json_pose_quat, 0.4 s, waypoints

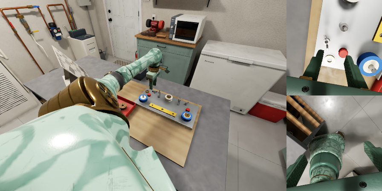R 374 -172 163, 0 0 -100, 0 -100 0, 110. L 420 607 93, 1 -1 -100, -84 -55 0, 41. Base. Head 64 42. Camera 85 75 575, 32 66 -68, 90 -44 0
{"right": {"position": [0.374, -0.172, 0.163], "rotation": [0.001, -1.000, 0.000, 0.000], "gripper": 0.110}, "left": {"position": [0.420, 0.607, 0.093], "rotation": [0.004, 0.879, -0.476, 0.006], "gripper": 0.041}, "base": [0.000, 0.000, 0.000], "head": [1.115, 0.741]}

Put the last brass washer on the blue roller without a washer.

{"left": {"position": [0.397, 0.646, 0.051], "rotation": [0.002, 0.879, -0.476, 0.004]}}
